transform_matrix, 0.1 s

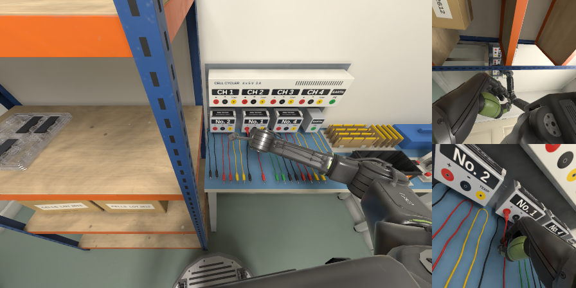R 562 -251 33, 14 -6 -99, 93 -35 15, 0, tips 15 37 124, 16 56 125, 7 42 72, -10 41 66, -21 40 59. L 69 212 47, -6 -75 66, -96 22 15, 10, tips 15 -34 125, 21 -59 126, 4 -59 126, -13 -60 122, -28 -62 109. Base. Head -9 49. Camera 96 -12 608, 65 -10 -75, -15 -99 0
right matrix: 0.352 0.926 0.139 0.562 0.936 -0.346 -0.063 -0.251 -0.010 0.152 -0.988 0.033; gripper: 0.000; thumb: 0.015 0.037 0.124; index: 0.016 0.056 0.125; middle: 0.007 0.042 0.072; ring: -0.010 0.041 0.066; little: -0.021 0.040 0.059
left matrix: 0.256 -0.965 -0.062 0.069 0.631 0.216 -0.745 0.212 0.732 0.152 0.664 0.047; gripper: 0.010; thumb: 0.015 -0.034 0.125; index: 0.021 -0.059 0.126; middle: 0.004 -0.059 0.126; ring: -0.013 -0.060 0.122; little: -0.028 -0.062 0.109
base: 0.000 0.000 0.000
head: -0.149 0.848

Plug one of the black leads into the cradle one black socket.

right matrix: 0.353 0.925 0.141 0.574 0.936 -0.348 -0.062 -0.254 -0.008 0.154 -0.988 0.030; thumb: 0.015 0.040 0.123; index: 0.016 0.054 0.124; middle: 0.006 0.043 0.074
left matrix: 0.258 -0.964 -0.061 0.068 0.631 0.216 -0.745 0.212 0.732 0.154 0.664 0.047; little: -0.028 -0.061 0.109
